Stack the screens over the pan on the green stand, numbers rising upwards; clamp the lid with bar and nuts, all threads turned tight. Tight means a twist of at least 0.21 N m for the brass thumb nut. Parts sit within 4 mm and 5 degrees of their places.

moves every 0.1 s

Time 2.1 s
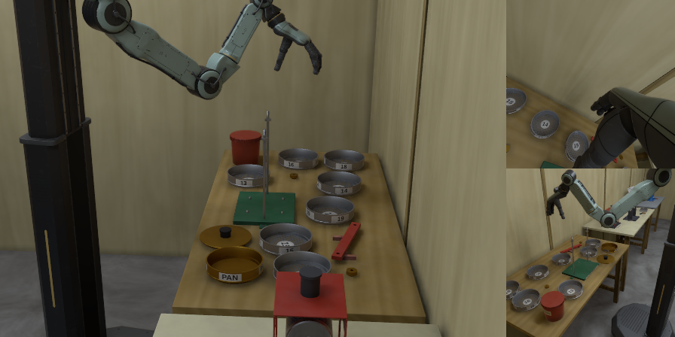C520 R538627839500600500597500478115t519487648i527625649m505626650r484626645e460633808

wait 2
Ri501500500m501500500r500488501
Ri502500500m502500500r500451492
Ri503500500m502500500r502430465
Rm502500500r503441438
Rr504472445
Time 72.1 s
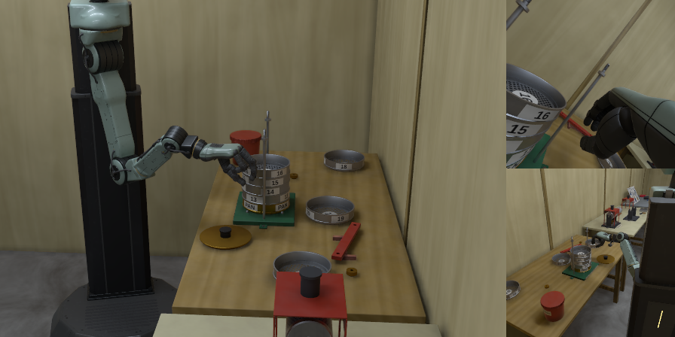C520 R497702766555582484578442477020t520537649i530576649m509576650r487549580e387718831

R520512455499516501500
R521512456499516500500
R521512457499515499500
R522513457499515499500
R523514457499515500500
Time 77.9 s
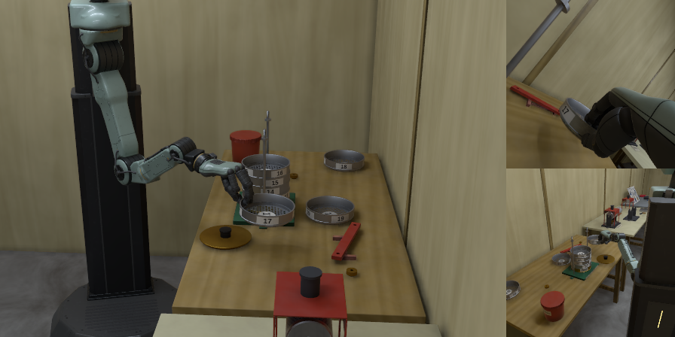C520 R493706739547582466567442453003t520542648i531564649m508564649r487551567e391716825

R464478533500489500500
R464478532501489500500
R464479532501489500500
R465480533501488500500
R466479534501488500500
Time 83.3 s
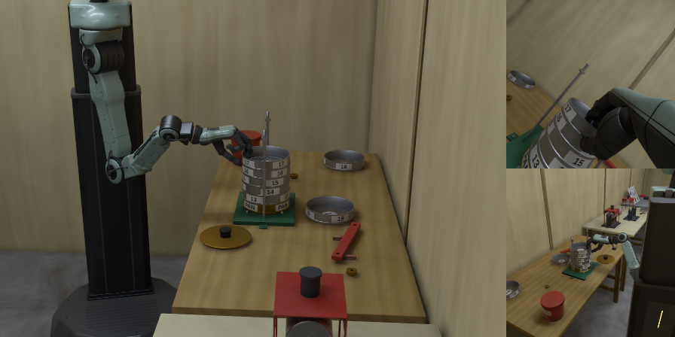C520 R491696804560580504580440511021t519536649i530576650m508576650r487549578e382720838

hold
hold
R500491500r500500501
R499483501
R495482506
R491485514500499501500
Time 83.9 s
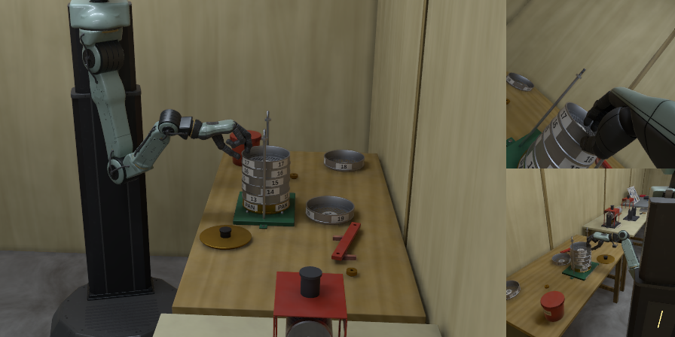C520 R490690805560580504580440511020t519536649i530576650m508576650r487548580e384720836

R495493527500497501500
R503500538501497500500
R508505539501497500500
R510507536500497500500
R511508535500497500500
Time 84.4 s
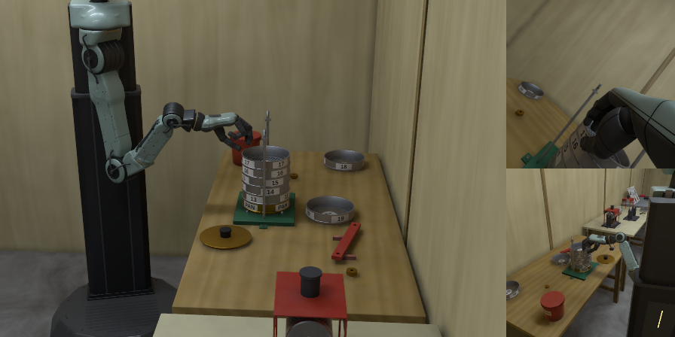C520 R492690823558581507580441515020t519536649i530576650m508576650r487548580e381721842

R512508536501497500500
R515510540501496500500
R520512545500495500500
R524512546500495500500
R527512544501495500500
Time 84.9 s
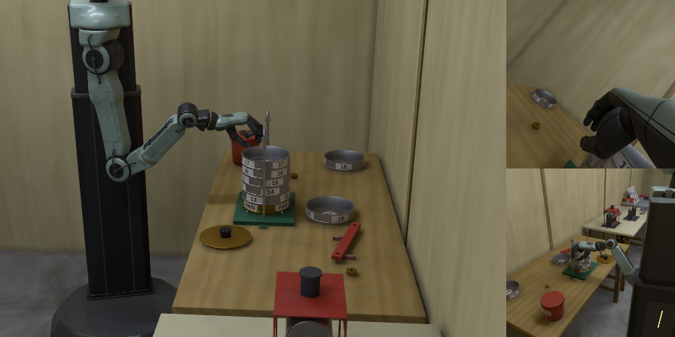C520 R501696847557581511579442520020t519537649i530576650m508576650r487548580e381721846

R531512540501495500500
R535512538501496500500
R539512536501496500500
R541512533501495499500
R542512531501495499500
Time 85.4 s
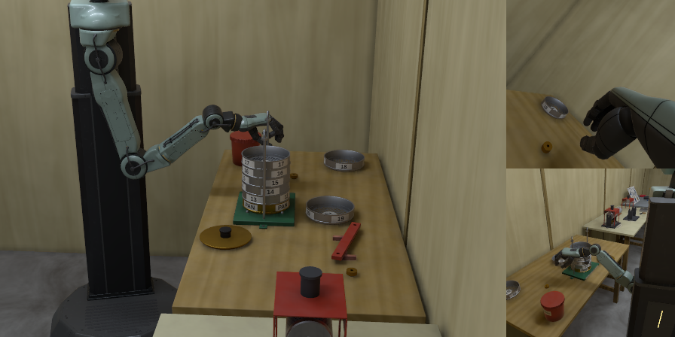C520 R521703868555582517577442526020t519537649i530576650m508576650r487548580e394718848

R542512531500496500500
R542512531500496500500
R542513531501496499500
R541513531501497499500
R541513531501497499500
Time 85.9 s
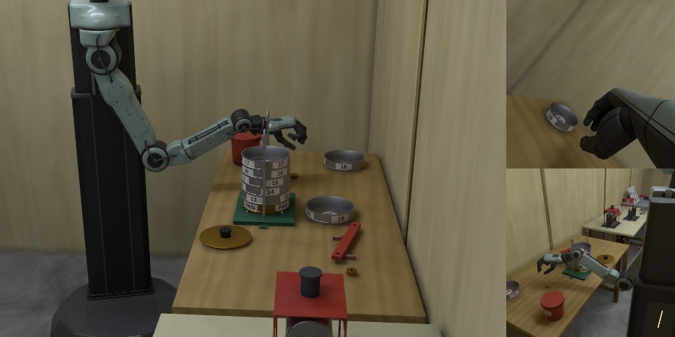C520 R544711886553582522575443532020t519537649i530576650m508576650r487548580e412712853

R541512531501497499500
R541512531501497499500
R539512530
R536511528500499500500
R532513524500499500500
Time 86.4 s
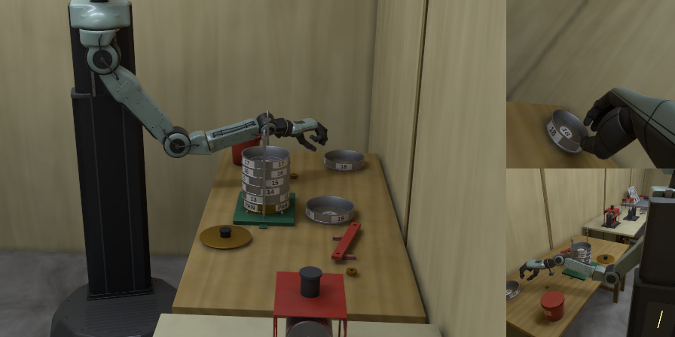C520 R565718904552582525574442535020t519537649i530576650m508576650r487548580e431700860

R527516519501499499500
R521518515501499499500
R513518508
R506515502
R502509499
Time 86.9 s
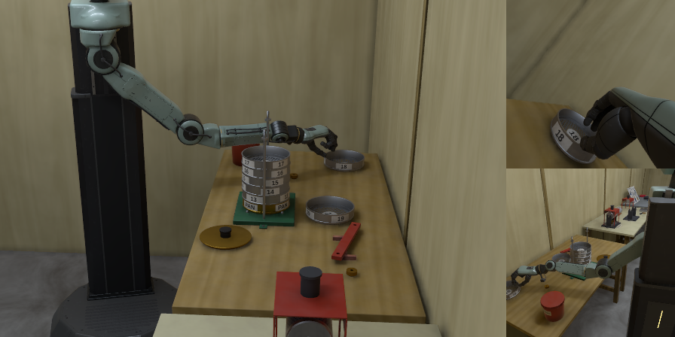C520 R575728912552581526573442536020t519537649i530576650m508576650r487548580e441690864

R502501499
R501500499
hold
hold
hold
R499508500
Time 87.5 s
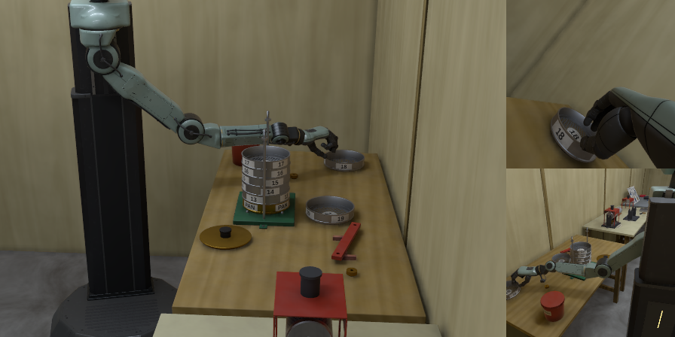C520 R575728912552581526573442536020t519537649i530576650m508576650r487548580e442690864

R499516499
R500519499
R500517500499500500500
R500514500
R500509500
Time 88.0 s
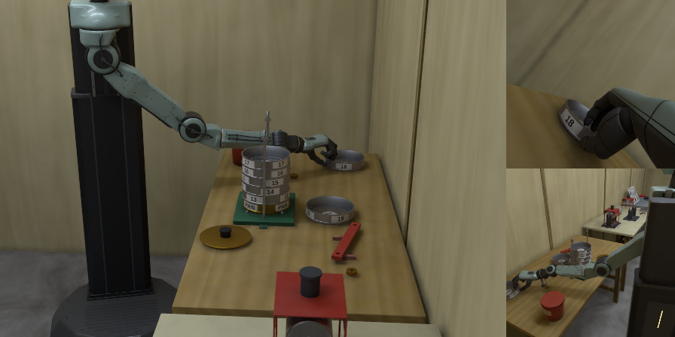C520 R575737911552581526573442537020t519537649i530576650m508576650r487548580e443688864

R500504499
hold
hold
hold
Rt500504500i500496500m500496500
Rt500506500i500494500m500495500
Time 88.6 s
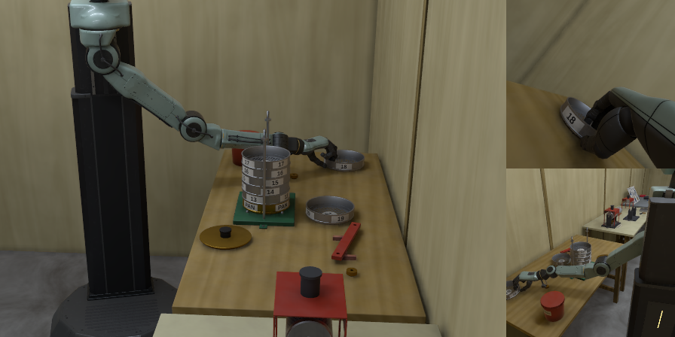C520 R575738911552581525573442537016t519538649i530574650m508574650r487548580e444688864

Ri500494500m500495500
Rt500505500i500494500m500495500
Rt500500499i500494500m500495500
Rt500499500i500494500m500495500
Ri500499500m500494500
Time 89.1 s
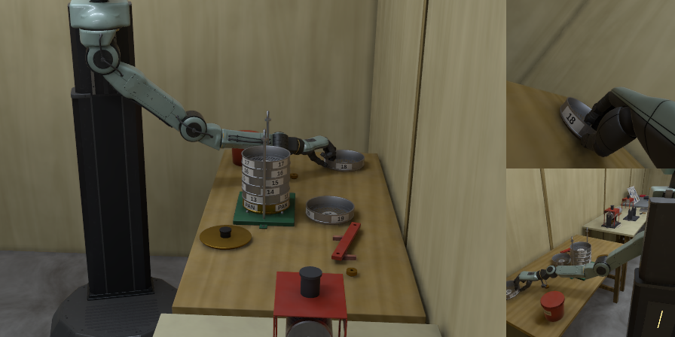C520 R575738911552581526573442537007t519540649i531567651m508566650r487548580e444687864

Rt500502500i500497499m500499500
Rt501510497i499495498m500498498r500500498
Rt502516495i498492497m499495496r500500496
Rt502519493i498490496m499492495
Rt502517494r500500496
R500494500t502517494r500500497
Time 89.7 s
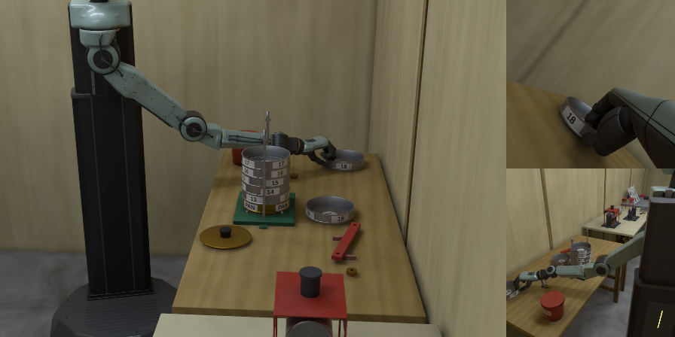C520 R575738911552582525573442537002t519543648i531564650m508565649r487548575e444687864

R499485500r500500497
R498474496r500501497
R496464490501501499500
R493461484501502500500r500501497
R490460478500503500500
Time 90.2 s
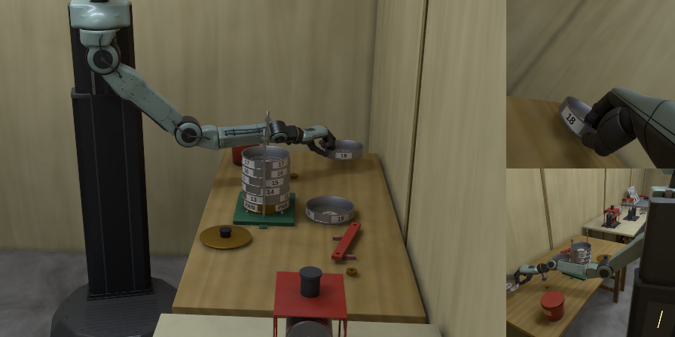C520 R573724907552582525574443535002t519543648i531564650m508566649r487549571e439693862

R488461473500503499500r500501497
R486462469501504499500
R485462466501505499500
R485461466500505499500r500502499
R484461467500506500500
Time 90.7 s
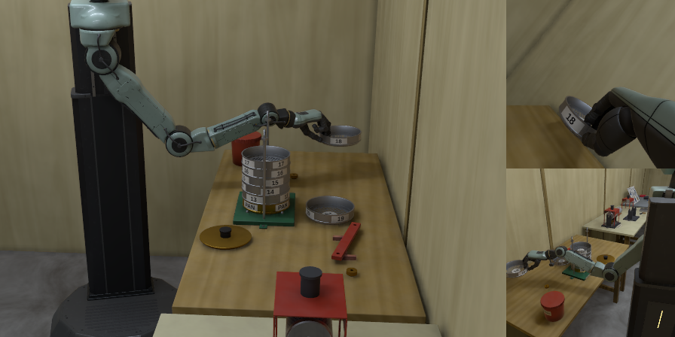C520 R566703890554581520576442529002t519543648i531564650m508566649r487551568e432700856

R484461467500506500500
R484461466500506500500
R484461466501506500500
R484462465500506499500
R485465463500506499500
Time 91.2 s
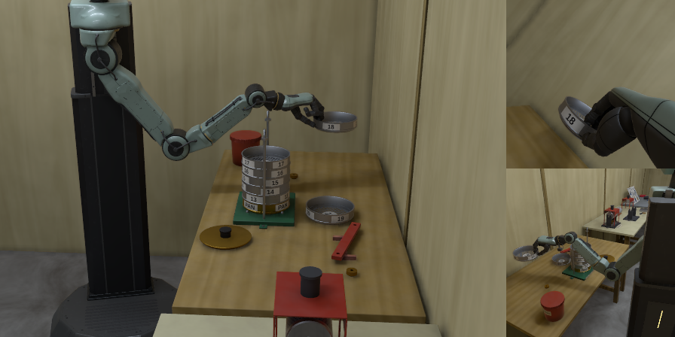C520 R557683870556582514579442519002t519543648i531564650m508566649r487552567e430701850

R485467461500505500500
R485470458500503500500
R484474456500502499500
R483479455500502499500
R481483454500502500500
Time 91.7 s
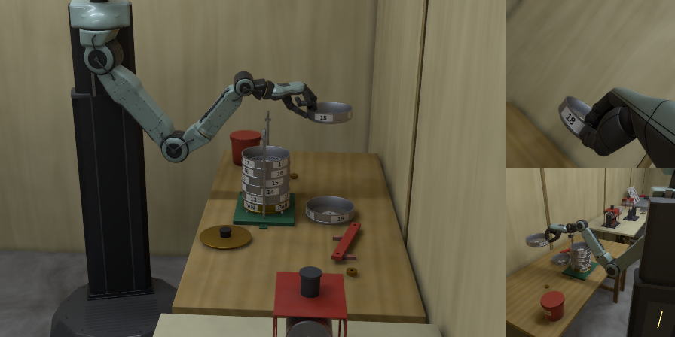C520 R548668847557581510580442513002t519543648i531564650m508566649r487552567e432700840

R478488454500502500500
R475493454500503500500
R471499456500503500500
R468504459500502499500
R464507463500502499500
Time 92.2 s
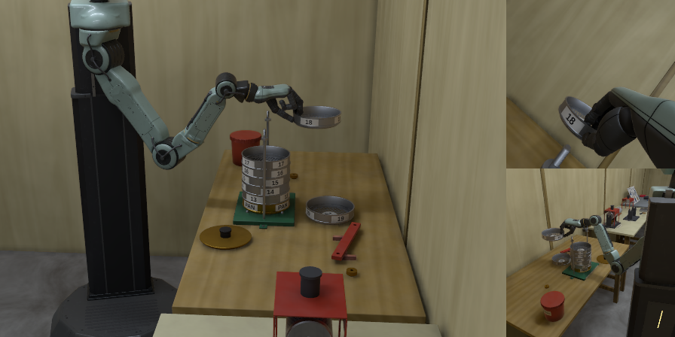C520 R534666822558581507581442509002t519543648i531564650m508566649r487552567e425703829

R461510466500502500500
R458513471
R456514476
R454514482
R453515487t504518494
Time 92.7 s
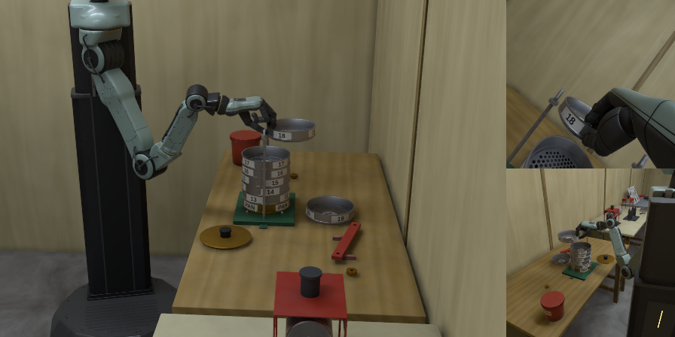C520 R510673806558581506581442507002t519543648i531564650m508566649r487552567e408711825

R456514491500499500500
R462513494500498500500
R473511497
R483509499
R492505500
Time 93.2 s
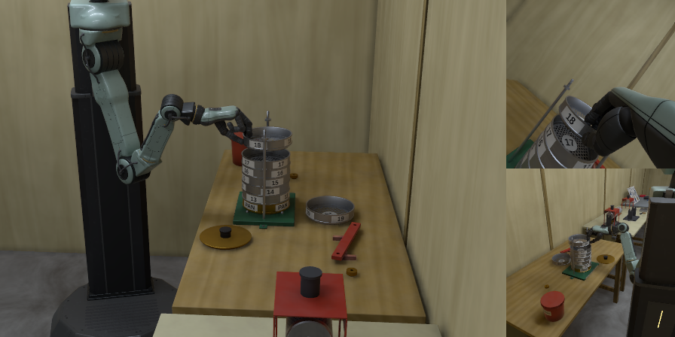C520 R492679803558581507581442509002t519543648i531564650m508566649r487552567e393716828

hold
R499500500
hold
hold
R500499500500500500500
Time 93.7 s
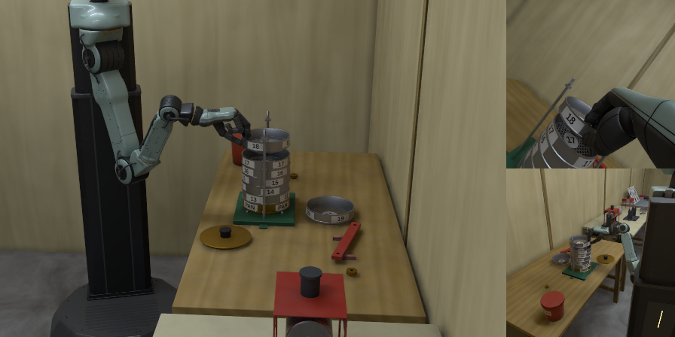C520 R491680803557582507581442509002t519543648i531564650m508566649r487552567e393716828

R500501497500500505500
R501502494500500509500
R502502495500500508500
R502503498500500506500
R503502501499500504500
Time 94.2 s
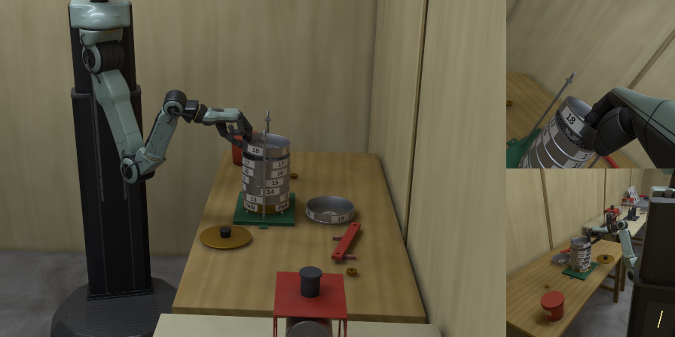C520 R492682801546588507588453509002t519544648i531564650m508566649r487552567e399714824

R504501501
R502504501500499497500
R499508500501500495500
R497508499501500494500
R496507500500500495500
